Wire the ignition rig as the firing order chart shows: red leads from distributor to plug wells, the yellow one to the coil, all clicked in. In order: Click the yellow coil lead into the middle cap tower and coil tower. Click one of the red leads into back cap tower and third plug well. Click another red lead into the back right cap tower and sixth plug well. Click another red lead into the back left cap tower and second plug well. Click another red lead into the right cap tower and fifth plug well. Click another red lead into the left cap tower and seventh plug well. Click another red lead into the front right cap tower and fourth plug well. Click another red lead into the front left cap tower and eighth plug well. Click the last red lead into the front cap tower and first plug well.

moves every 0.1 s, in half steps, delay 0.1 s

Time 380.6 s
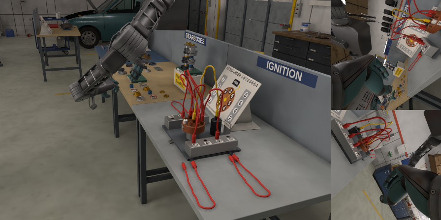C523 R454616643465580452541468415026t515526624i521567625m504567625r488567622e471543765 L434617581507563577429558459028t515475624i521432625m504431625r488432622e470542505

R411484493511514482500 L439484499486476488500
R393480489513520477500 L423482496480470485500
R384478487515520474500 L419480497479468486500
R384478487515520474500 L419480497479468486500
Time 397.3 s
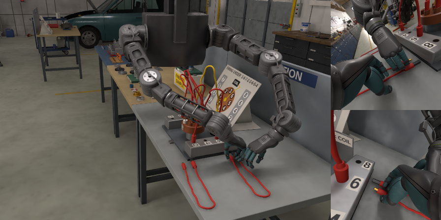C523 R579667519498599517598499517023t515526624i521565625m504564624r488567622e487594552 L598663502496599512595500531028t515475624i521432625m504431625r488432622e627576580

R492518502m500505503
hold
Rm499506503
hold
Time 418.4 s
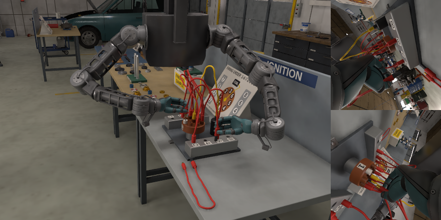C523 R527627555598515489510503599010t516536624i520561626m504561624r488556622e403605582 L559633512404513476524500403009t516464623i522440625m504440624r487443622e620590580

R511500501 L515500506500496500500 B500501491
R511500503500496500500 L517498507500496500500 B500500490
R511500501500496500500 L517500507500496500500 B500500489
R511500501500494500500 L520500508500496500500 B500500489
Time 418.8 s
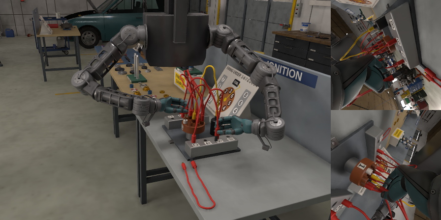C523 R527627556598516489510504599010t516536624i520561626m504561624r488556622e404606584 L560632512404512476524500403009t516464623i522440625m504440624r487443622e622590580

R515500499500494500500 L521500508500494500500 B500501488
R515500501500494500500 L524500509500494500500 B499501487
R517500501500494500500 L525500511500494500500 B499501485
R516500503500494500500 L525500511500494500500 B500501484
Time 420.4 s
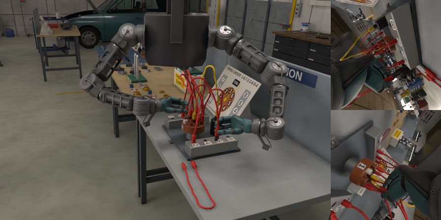C523 R527627556598515490510503599010t516536624i520561626m504561624r488555622e412611594 L560632513404512475525500403009t516464623i522440625m504440624r487442622e635587577

R527498498500490500500 L542500514500490500500 B499501475
R528500501500490500500 L544500517500490500500 B499501475
R527502504500490500500 L540502520501490502500 B500501474
R528500501498490501500 L543498515501490502500 B499502474
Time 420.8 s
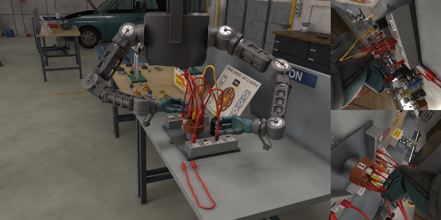C523 R527627556598515490510503599010t516536624i520561626m504561624r488555622e415612597 L560633513404512475525500403009t516464623i522440625m504440624r487442622e637584575

R530498501498488501500 L545500515500490500500 B499501474
R528500503500488500500 L544500519500490500500 B499502474
R530500501500488500500 L545502517500490500500 B500501473
R529500499500490500500 L545498515500490500500 B499501473
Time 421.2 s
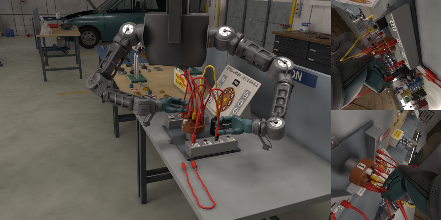C523 R527627556598515491509504600010t516536624i520561626m504561624r488555622e418613599 L561633513404512475525500403009t516464623i522440625m504440624r487442622e639581573

R530500501500490500500 L545500517500488500500 B499501473
R528500503500488500500 L542500520500488500500 B499502473
R530500501500488500500 L546500519500490500500 B499502473
R529498499500490500500 L547498514500490500500 B499501473
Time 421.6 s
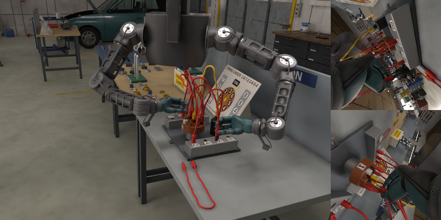C523 R528627556598515491509504600010t516536624i520561626m504561624r488555622e422612602 L561632513404512474526500403009t516464623i522440625m504440624r487442622e641577570

R528500501500490500500 L546502519501490502500 B499501473
R528500503500488500500 L544502519501488502500 B499501473
R530500501500488500500 L545500517500490500500 B499502473
R532500500500490500500 L545498517500490500500 B499502473
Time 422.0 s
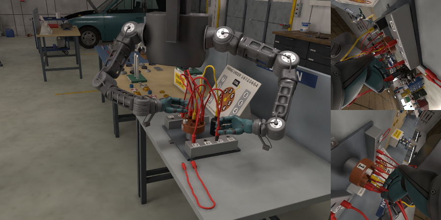C523 R527627556598515491509503600010t516536624i520561626m504561624r488555622e425612605 L561632513404512474526500403009t516464623i522440625m504440624r487442622e641572567

R529500499500490500500 L543500515500490500500 B499501473
R528500501500490500500 L544502517502490499500 B499501474
R528500501500490500500 L544502517500490500500 B499501474
R529498499500490500500 L543498515500490500500 B499501474
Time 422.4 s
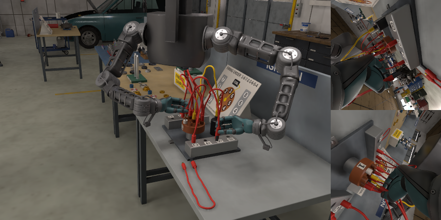C523 R528627556598515491509503600010t516536624i520561626m504561624r488555622e429611608 L561633513404512475525500403009t516464623i522440625m504440624r487442622e641567563

R530500501500490500500 L543498515500490500500 B499501475
R525500500500490500500 L541500516500490500500 B499501476
R526500502498490501500 L540500514500490500500 B499501476
R525500500500490500500 L540500514500490500500 B499501476
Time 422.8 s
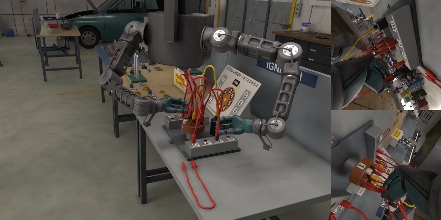C523 R528627556598515491509503600010t516536624i520561626m504561624r488555622e433610610 L561632513404512475526500403009t516464623i522440625m504440624r487442622e639561558

R525500500500490500500 L538500513501490502500 B499501477
R525498500500490500500 L537500515501492502500 B499501478
R525500500500492500500t502520492 L537500515500492500500 B499501478
R523500501500492500500i500486495 L536500513500492500500 B499501478
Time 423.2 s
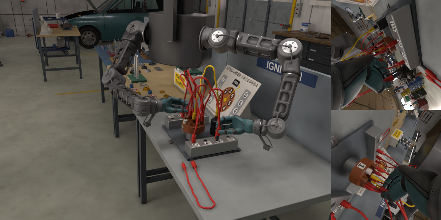C523 R528627556598515491508504600010t516536624i520561626m504561624r488555622e436609612 L561632513404512475526500403009t516464623i522440625m504440624r487442622e636557554

R523500499500492500500t501518494i500487496m500496499 L535500512500492500500 B499501479
R521500499498492501500t501516494i500488496 L533500510500492500500 B499501481
R521500499500492500500t501515495 L531500511500492500500 B500500482
R519500500500492500500 L531500511500492500500 B500500482
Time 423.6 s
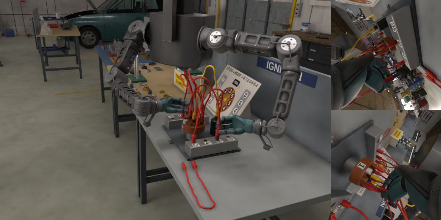C523 R528627556598515491509504600010t516536624i521561626m504562625r488555622e440608613 L562632513404512474526500403009t516464623i522440625m504440624r487442622e633553550

R519500500500492500500 L528500510502492499500 B499500482
R517500501500494500500 L528500508500494500500 B499501483
R520500502500494500500 L527500510500494500500 B499501485
R516500499500494500500 L526500508500494500500 B499501486
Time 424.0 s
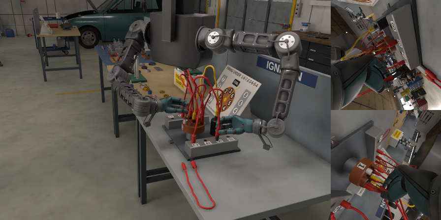C523 R528627556598515491509503600011t516536624i521561626m504561625r488555622e442607614 L561633513404512474526500403009t516464623i522440625m504440624r487442622e630549546

R515500499500494500500 L521500508 B499500487
R513500500500496500500 L521500508500496500500 B500500487
R513500500500496500500t500517494 L519500506500496500500 B500500488
R512500498500496500500t500515494 L516500505500496500500 B500501489
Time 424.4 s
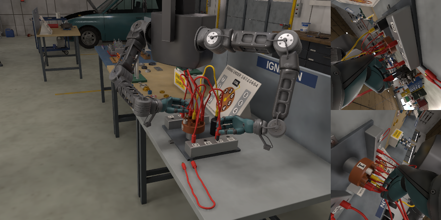C523 R528627556598515491509503600010t516536624i521561626m504561625r488555622e444606615 L562633513404513474526500403009t516464623i522440625m504440624r487442622e628547544

R510500499500496500500 L516498505500496500500 B499501491
R510500499t500515495 L515498506500496500500 B499500492
R509498501498496501500 L513500506 B499500493
R507500502 L510502505501498502500 B500500494
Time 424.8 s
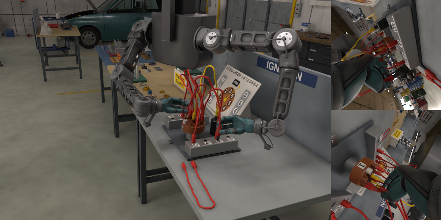C523 R528627556598515491509503600011t516536624i521561626m504561625r488555622e446605616 L562632513404512474526500403009t516464623i522440625m504440624r487442622e626546542

R504500499500498500500 L510500499500498500500 B500500495
R504500499 L506500500500498500500 B500500496
R503500501500498500500 L503500503 B500500497
hold
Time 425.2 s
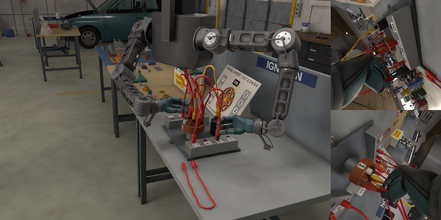C523 R528627556598515491509503600011t516536624i521561626m504561625r488555622e447605616 L562632513404512474526500403009t516464623i522440625m504440624r487442622e625545541

hold
hold
hold
R500500500t501516494
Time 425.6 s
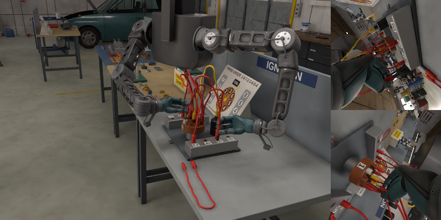C523 R528627556598515491508504600011t516536624i521561626m504561625r488555622e447605616 L562632513404512474526500403009t516464623i522440625m504440624r487442622e625545541

hold
Rt501515495
hold
Rm501495498
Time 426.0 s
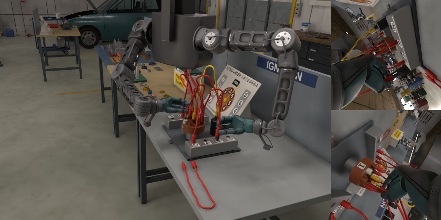C523 R528627556598515491508504600010t516536624i521561626m504561625r488555622e447605616 L562632513404512474526500403009t516464623i522440625m504440624r487442622e625545541

hold
hold
R500496500 L500496500
R499482498e487490498 L496482501500502506500
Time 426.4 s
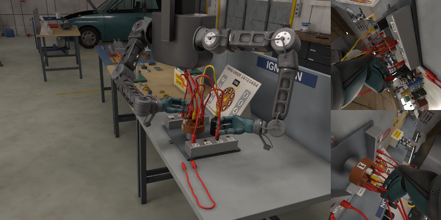C523 R528627556598515491508504600010t516536624i521561626m504561625r488555622e447605616 L562632513404512474526500403009t516464623i522440625m504440624r487442622e625545541

R497464499499502498500t501518494i499487496e473482496 L490464503500504513500
R496458501497504497500t500517494i499488496e463478497 L485458507498508520500
R495460504497506497500t500515494e461480502 L483462514496514527500
R496468508499506496500e465486507 L482474521495522529500
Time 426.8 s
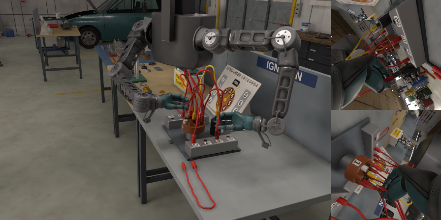C523 R528620556598514489510505599010t516536624i521561626m505561625r488555622e440601616 L560625514402503478522501402009t516464623i522440625m504440624r487442622e625545541

R494478508499508496500m500496498e466494513 L483482525492526528500
R495490510499508496500e468498519 L483492526490530520500
R496498512499508496500e473502519 L487502530488534514500
R498504513499508496500e477506520 L488510527488538508500
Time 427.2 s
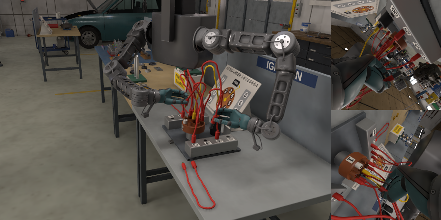C523 R527617557598512483516505599010t516536624i521561626m504560624r488555622e434600619 L556622520401485497503498400009t516464623i522440625m504440624r487442622e623551539

R499510511499508498500 L489512525488538502500
R503512510500508500500 L488514523490538495500
R502514508501508502500 L490516522491538490500
R504516507501506502500 L492518520492538488500
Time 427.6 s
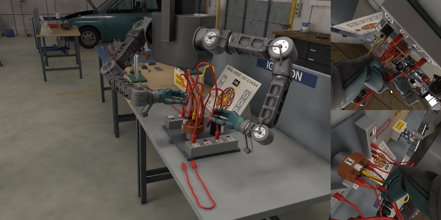C523 R527618559597511477522505597010t516536624i521561626m504560624r488555622e431602622 L554624526404486525477490403009t516464623i522440626m504440624r488443622e621556536

R506518504503506501500 L490518516493538485500
R508520504503506501500 L492520513494538483500
R509520503501506502500 L492520513494536483500
R511520501501506502500 L490522514496536482500
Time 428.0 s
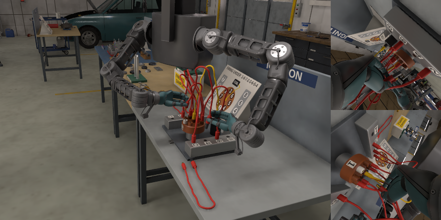C523 R528622560596512473526504596010t516536624i521561626m504560624r488555622e431604624 L553629530413497549451490413009t516463623i522440626m504440624r488443622e618561534

R515520499501506504500 L492522513496534482500
R516522497503506503500 L492524509498532482500
R518520496 L494524506498528482500
R519522494501504502500 L494522506499522485500
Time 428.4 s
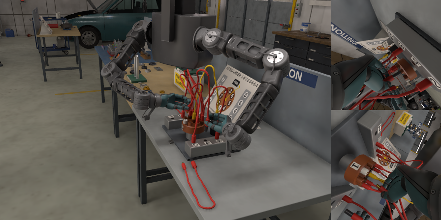C523 R531627559594514470530503595010t516536624i521561626m504560624r488555622e433606624 L551634534429509570430497429009t516463623i522440626m504440624r488443622e613568530

R518518492 L493520504499516492500
R513512494
L498506501499502498500
hold
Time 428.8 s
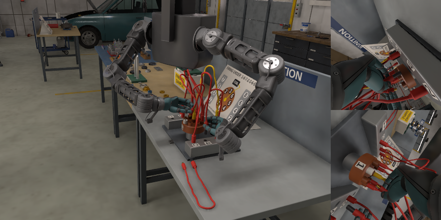C523 R534629558594515468531504595010t515536624i521561626m504561624r488555622e435606624 L551637534434512574425500434009t516463623i522440626m504440624r488443622e611571529

hold
hold
hold
hold
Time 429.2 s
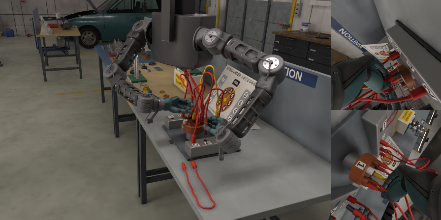C523 R534629558594515468532504595010t515536624i521561626m504561624r488555622e435606624 L551637535434512574425500434009t516463623i522440626m504440624r488443622e611571529

hold
Rt502515495m500497499
hold
hold
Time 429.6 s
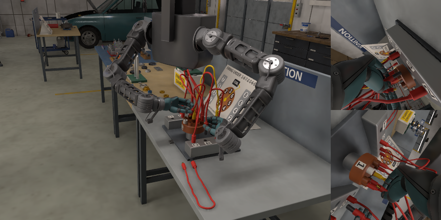C523 R534629558594515468532504595010t515536624i521561626m504561624r488555622e435606624 L551637535434512574425500434009t516463623i522440626m504440624r488443622e611571529

hold
hold
hold
hold
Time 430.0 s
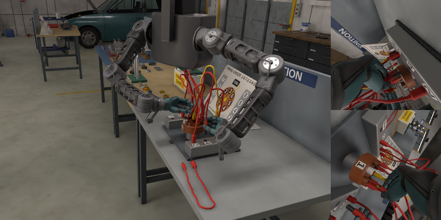C523 R534629558594515468532504595010t516536624i521561626m504561624r488555622e435606624 L551637535434512574425500434009t516463623i522440626m504440624r488443622e611571529

hold
hold
hold
hold
